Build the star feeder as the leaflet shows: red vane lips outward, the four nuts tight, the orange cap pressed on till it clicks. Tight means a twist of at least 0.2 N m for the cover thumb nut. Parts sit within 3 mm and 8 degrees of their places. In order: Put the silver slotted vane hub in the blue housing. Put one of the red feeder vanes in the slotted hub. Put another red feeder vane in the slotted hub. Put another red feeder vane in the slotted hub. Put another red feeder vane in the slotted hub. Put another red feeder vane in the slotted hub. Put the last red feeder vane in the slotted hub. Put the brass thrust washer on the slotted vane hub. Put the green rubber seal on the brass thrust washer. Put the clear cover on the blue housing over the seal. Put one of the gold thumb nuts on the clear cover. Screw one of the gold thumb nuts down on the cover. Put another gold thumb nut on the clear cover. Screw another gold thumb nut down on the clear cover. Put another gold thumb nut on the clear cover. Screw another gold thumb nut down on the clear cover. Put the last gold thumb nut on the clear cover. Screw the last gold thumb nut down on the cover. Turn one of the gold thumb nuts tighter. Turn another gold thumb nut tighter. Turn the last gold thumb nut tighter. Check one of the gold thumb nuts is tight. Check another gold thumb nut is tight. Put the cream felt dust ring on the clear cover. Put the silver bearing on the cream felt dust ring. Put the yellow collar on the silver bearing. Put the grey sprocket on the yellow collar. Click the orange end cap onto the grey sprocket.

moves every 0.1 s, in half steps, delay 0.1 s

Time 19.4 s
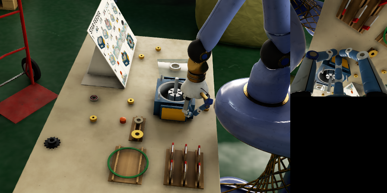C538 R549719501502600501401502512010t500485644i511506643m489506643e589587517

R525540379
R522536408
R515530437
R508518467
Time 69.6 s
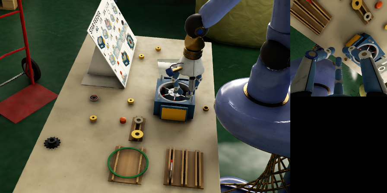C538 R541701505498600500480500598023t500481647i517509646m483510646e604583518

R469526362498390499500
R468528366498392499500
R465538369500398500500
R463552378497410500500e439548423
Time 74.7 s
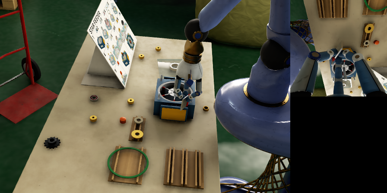C538 R544706518496600495425500566001t500488645i503503645m492504644e603584522

R519482633498538499500
R516482631498536499500
R510496617498530499500
R504516599500526497500
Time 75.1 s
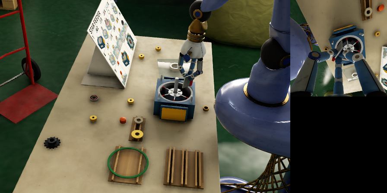C538 R547703541494600493442503581001t500488645i503503645m492504644e606583526

R499550571500522497500
R498574546500520500500e398526499
R497574524500516500500e411528502
R499558510500510500500
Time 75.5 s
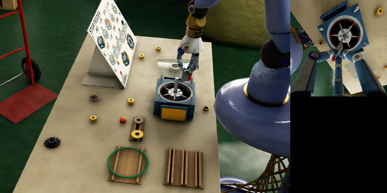C538 R548711557494599491456505590001t500488645i503503645m492504644e590587526

R503532503
R502510501502502501500
hold
hold
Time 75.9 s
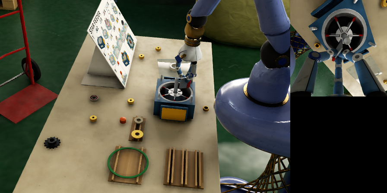C538 R548719558494599492461505592001t500488645i503503645m492504644e582590528

R500500500
hold
R498502499503498500500
R496506499504498498500
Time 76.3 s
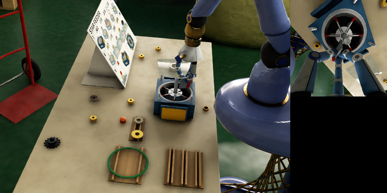C538 R548719558493599492461504592001t500488645i503503645m492504644e582590528

R496508499
R500510500
R503510503
R506510502
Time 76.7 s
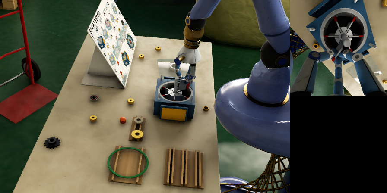C538 R548721558494600494460503592001t500488645i503503645m492504644e580591527

R504510501
R500510500503500497500
R496510499502500494500
R494508498502498494500
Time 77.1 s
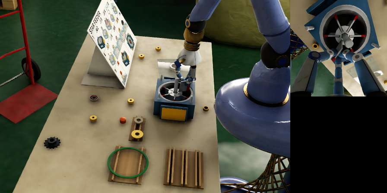C538 R548724558496600495460503592001t500488645i503503645m492504644e578592528

R498504499503500497500
hold
R500500500
hold
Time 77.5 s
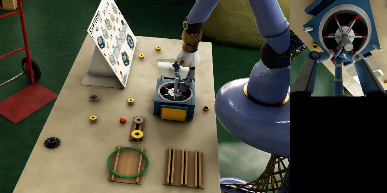C538 R548724558498600496460503592001t500488645i503503645m492504644e576593526

R500502500
R498514499501500496500
R496526499501500493500
R496530499
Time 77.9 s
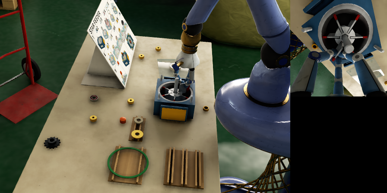C538 R547728558501600497460503592001t500488645i503503645m492504644e572595526

R498526499501500498500t500509496i489493493m509495495
Rt500503499i497498498m503498499
Rt500499500i501500500m499500500
Rt500499500i501501500m499500500
